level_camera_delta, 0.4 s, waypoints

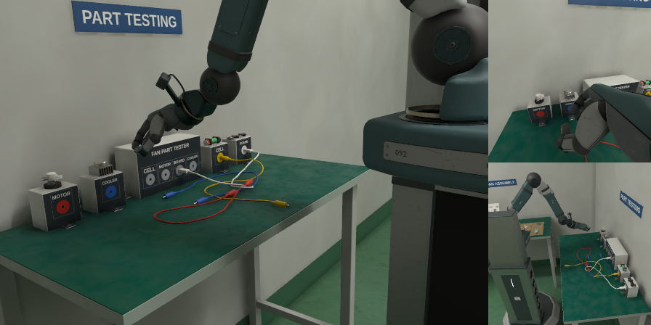R -232 185 878, -65 73 -23, -37 -4 93, 14, tips 17 27 107, 17 68 108, 6 43 74. Base. Camera 1148, -1 24 97, 100 3 0

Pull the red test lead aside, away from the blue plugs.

R569564503497505488501t500499500i500500500m500500500
